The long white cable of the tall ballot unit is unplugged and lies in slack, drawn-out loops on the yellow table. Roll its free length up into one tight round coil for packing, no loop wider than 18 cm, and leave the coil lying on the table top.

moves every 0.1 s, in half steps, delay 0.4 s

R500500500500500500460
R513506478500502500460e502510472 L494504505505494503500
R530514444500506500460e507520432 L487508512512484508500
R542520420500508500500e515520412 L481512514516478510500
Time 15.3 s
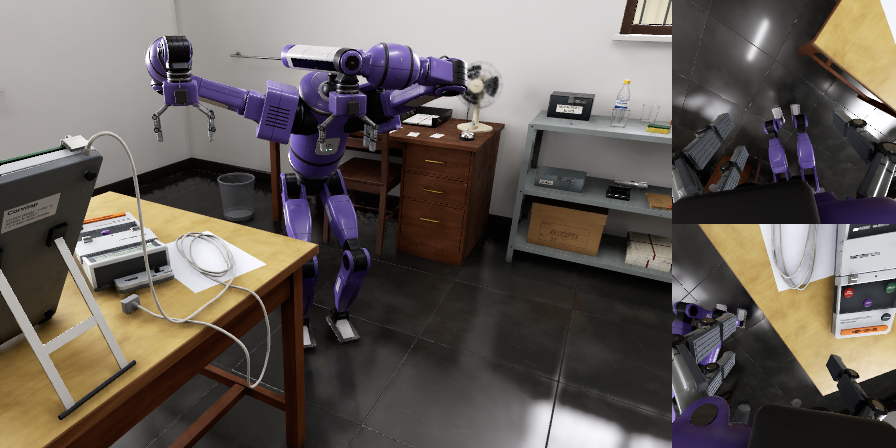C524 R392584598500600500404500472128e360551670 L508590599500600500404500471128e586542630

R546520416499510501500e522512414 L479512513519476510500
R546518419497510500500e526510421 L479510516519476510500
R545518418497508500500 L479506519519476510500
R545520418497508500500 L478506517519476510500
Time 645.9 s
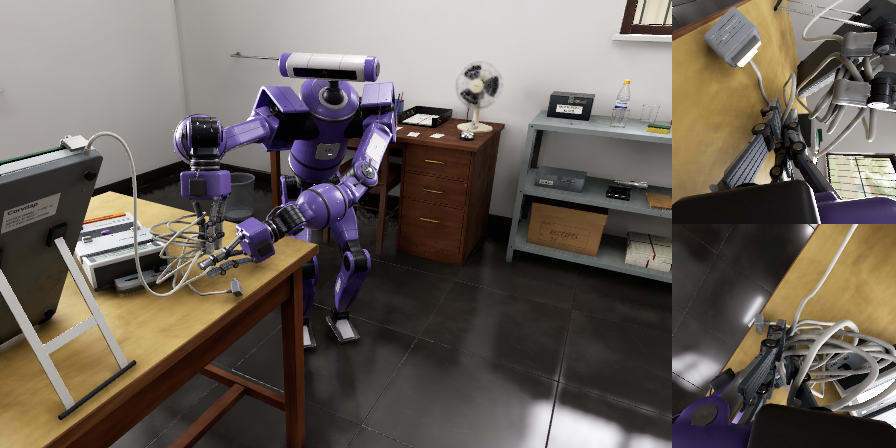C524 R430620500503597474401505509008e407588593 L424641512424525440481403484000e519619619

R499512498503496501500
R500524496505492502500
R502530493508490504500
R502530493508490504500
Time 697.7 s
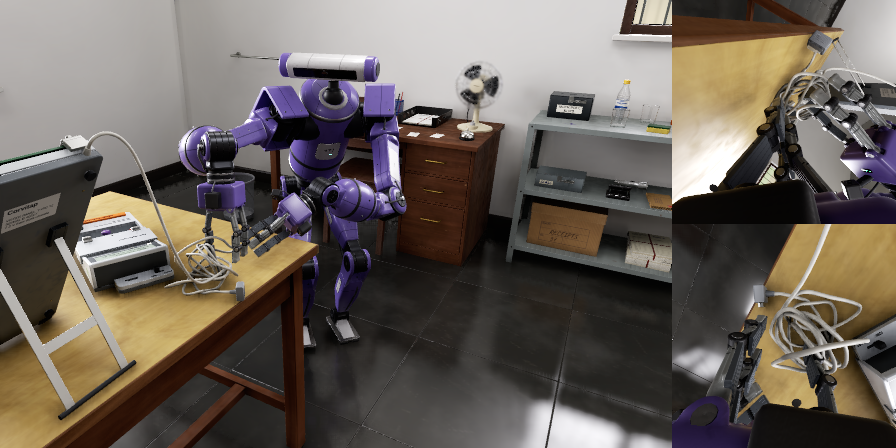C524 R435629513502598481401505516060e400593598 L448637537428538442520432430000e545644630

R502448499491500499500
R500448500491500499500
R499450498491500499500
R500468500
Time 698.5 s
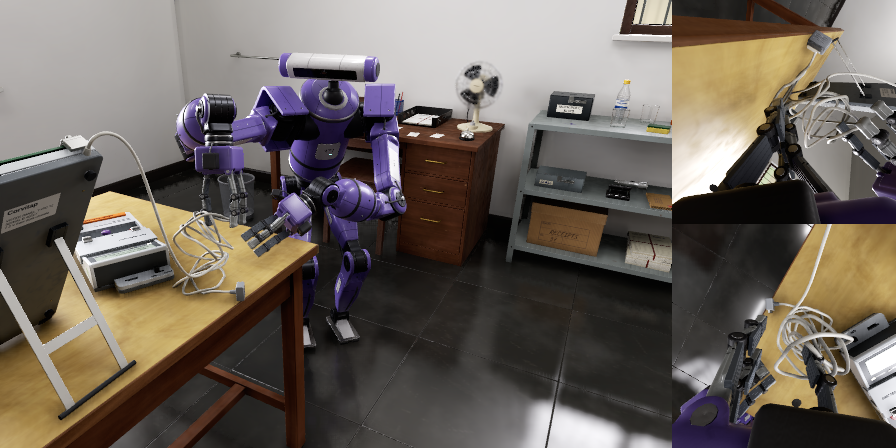C524 R435609513503596472402508515060e398586598 L448637537428538442520432430000e545644630

hold
hold
hold
hold
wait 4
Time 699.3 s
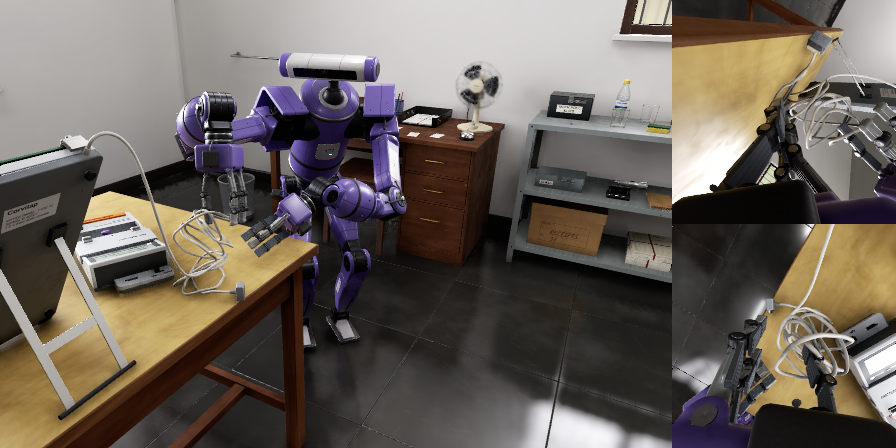C524 R435608513504596471402508515060e398585598 L448637537428538442520432430000e545644630

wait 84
R499516492501494502500 L507498508
R499532485504488505500 L514496514500498500500
R498540484507484506500 L516496515
R496536484506484504500 L516496515500498500500
R496536484506486504500 L517496517500498500500
R496538484504486505500 L517496517500498500500
R499542485504484505500 L516496515500498500500
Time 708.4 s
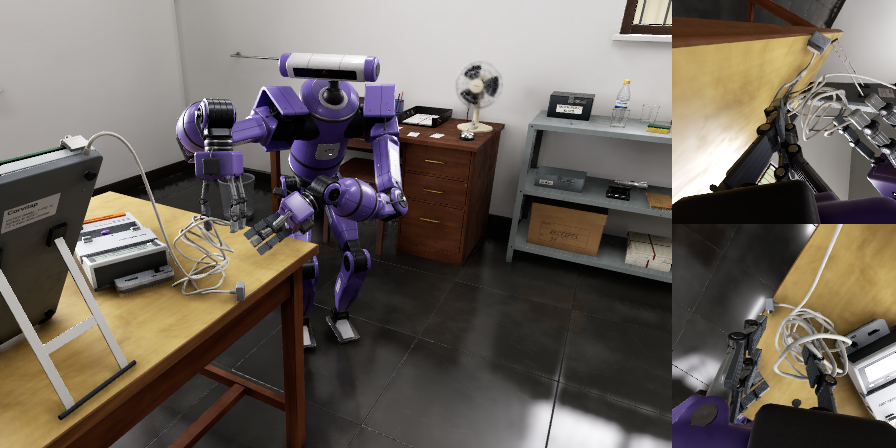C524 R435613511503596474401506509060e400587597 L450636539428538442521432430000e546646631

R497546486507482506500 L514496516500498500500
R495544487507480506500 L508498510
R497544486506480504500
R495546487506482504500
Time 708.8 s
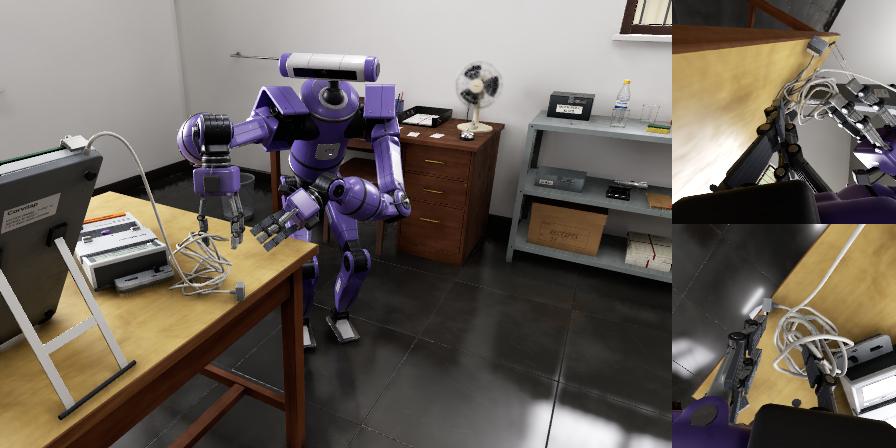C524 R435621507503598478400503498060e403589595 L454635542429538440522432430000e549648634

R496548489506482504500
R497546492506484504500
R499544496505486502500
R500528504
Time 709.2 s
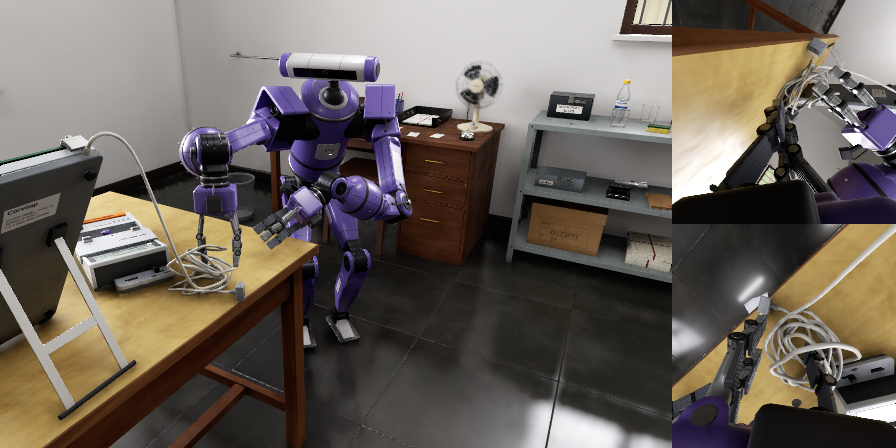C524 R434631504503599484401500483060e408592593 L455635544430538440523432431000e551649635

R499520515501498504500
R501518519e479504512
R502516523
R503514526
